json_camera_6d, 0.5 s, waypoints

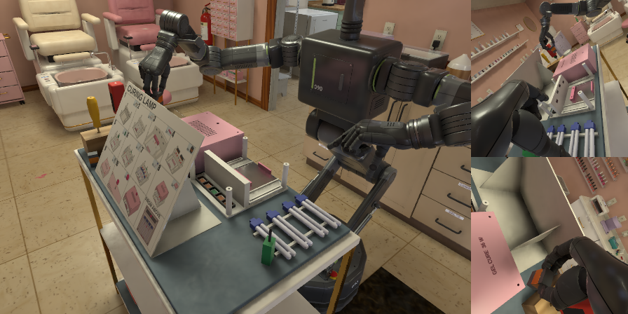R -249 -202 992, -18 80 57, -36 49 -79, 22, tips 15 28 124, 24 65 126, 6 65 125, -10 43 56, -22 42 51. L 265 1 718, -39 66 64, 79 60 -14, 64, tips 15 9 124, 15 -98 126, 6 -43 74, -10 -40 66, -22 -39 60. Base. Camera 577, 2 -85 -53
{"right": {"position": [-0.249, -0.202, 0.992], "rotation": [0.914, 0.352, -0.203, -0.364, 0.486, -0.795], "gripper": 0.022, "thumb": [0.015, 0.028, 0.124], "index": [0.024, 0.065, 0.126], "middle": [0.006, 0.065, 0.125], "ring": [-0.010, 0.043, 0.056], "little": [-0.022, 0.042, 0.051]}, "left": {"position": [0.265, 0.001, 0.718], "rotation": [0.475, -0.456, 0.753, 0.790, 0.597, -0.137], "gripper": 0.064, "thumb": [0.015, 0.009, 0.124], "index": [0.015, -0.098, 0.126], "middle": [0.006, -0.043, 0.074], "ring": [-0.010, -0.040, 0.066], "little": [-0.022, -0.039, 0.060]}, "base": [0.000, 0.000, 0.000]}

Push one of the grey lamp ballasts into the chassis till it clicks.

{"right": {"position": [-0.158, -0.217, 0.924], "rotation": [0.980, 0.179, 0.081, -0.026, 0.527, -0.849], "gripper": 0.007, "thumb": [0.017, 0.055, 0.114], "index": [0.022, 0.051, 0.121], "middle": [0.005, 0.052, 0.120], "ring": [-0.010, 0.043, 0.055], "little": [-0.021, 0.041, 0.051]}, "left": {"position": [0.266, 0.002, 0.718], "rotation": [0.475, -0.455, 0.753, 0.790, 0.598, -0.137], "gripper": 0.064, "thumb": [0.015, 0.009, 0.124], "index": [0.015, -0.102, 0.125], "middle": [0.006, -0.044, 0.073], "ring": [-0.010, -0.040, 0.066], "little": [-0.021, -0.039, 0.060]}, "base": [0.000, 0.000, 0.000]}
